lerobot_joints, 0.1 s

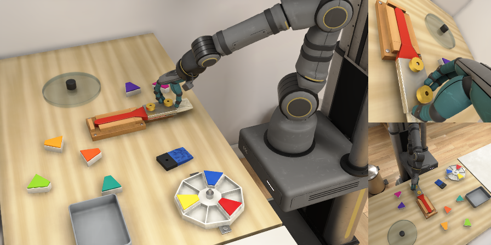R joints 26 -15 7 133 -30 34 53, 379 -149 47, -1 0 -100, 64 -76 -1, 37, tips 12 15 104, 18 64 105, 4 64 105. Torso joints 348. Base. Camera 716 878 843, -27 -73 -63, -94 35 0
{"j1.pos": 26.0, "j2.pos": -15.5, "j3.pos": 7.5, "j4.pos": 133.0, "j5.pos": -30.5, "j6.pos": 34.1, "j7.pos": 52.8, "grip.pos": 45, "thumb_x.pos": 12.0, "thumb_y.pos": 14.8, "thumb_z.pos": 104.3, "index_x.pos": 17.6, "index_y.pos": 63.8, "index_z.pos": 105.1, "middle_x.pos": 3.5, "middle_y.pos": 64.1, "middle_z.pos": 105.2, "t1.pos": 348.0, "forward.pos": 0.0, "left.pos": 0.0, "turn_left.pos": 0.0}

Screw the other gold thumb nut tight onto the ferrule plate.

{"j1.pos": 9.6, "j2.pos": -17.8, "j3.pos": -16.3, "j4.pos": 134.4, "j5.pos": -9.4, "j6.pos": 25.9, "j7.pos": 5.4, "grip.pos": 45, "thumb_x.pos": 13.0, "thumb_y.pos": 14.8, "thumb_z.pos": 104.3, "index_x.pos": 17.5, "index_y.pos": 63.7, "index_z.pos": 105.1, "middle_x.pos": 3.6, "middle_y.pos": 63.7, "middle_z.pos": 105.3, "t1.pos": 348.0, "forward.pos": 0.1, "left.pos": -0.1, "turn_left.pos": 0.0}
